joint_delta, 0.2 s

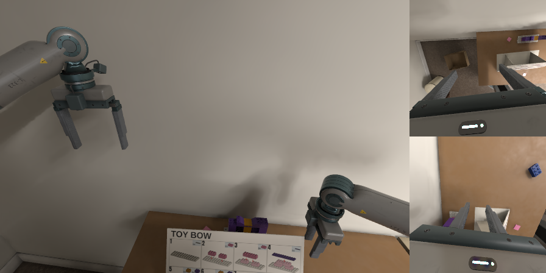R joints 56 60 -69 116 -110 90 -29, 513 -354 934, 1 -3 -100, -99 14 -2, 48. L joints 98 47 -70 96 -81 115 -128, 598 312 1279, 0 0 -100, 0 -100 0, 128. Torso joints 819. Base. Camera 147 1 1569, 86 2 -50, 2 -100 0

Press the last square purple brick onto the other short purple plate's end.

R443553490630464501643500 L500499500499499500499500 B500500500
